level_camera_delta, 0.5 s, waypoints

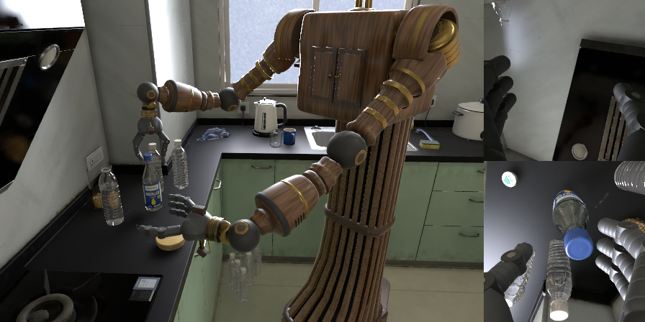R -351 476 1204, -4 100 -2, -93 -5 -37, 70, tips 0 -45 145, 23 43 146, 0 43 146, -23 44 146. L -215 468 742, -93 0 38, -38 -1 -93, 111, tips 0 65 145, 23 -64 146, 0 -64 147, -23 -63 147. Camera 714, 0 39 92, 100 1 0

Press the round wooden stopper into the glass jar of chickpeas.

R505484438483520508555t500472500i500529500m500527500r500527500 L501500500500500500501t500501500i500499500m500500500r500500500
